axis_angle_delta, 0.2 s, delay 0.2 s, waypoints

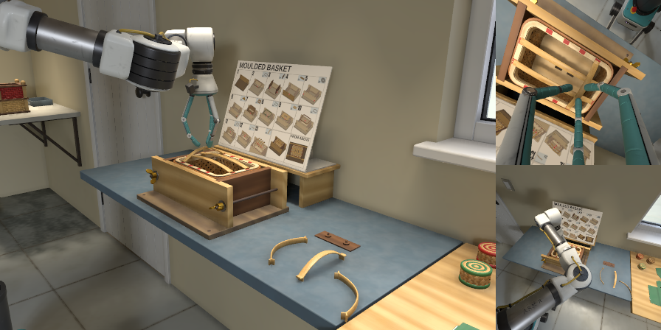R 607 -260 177, 1 -1 -100, 12 99 -1, 28, tips 0 -20 199, 18 10 199, -17 10 199. Base. Camera -231 -1215 483, 70 65 -28, 68 -73 0

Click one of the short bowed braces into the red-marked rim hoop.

position: -0.1 0.1 -0.8; rotation: -0.85 0.52 -0.08 0.9; gripper: 0.5; thumb: 0.0 0.6 -0.2; index: -0.8 -0.5 -0.3; middle: 0.8 -0.5 -0.3
base: 0.0 0.1 0.0
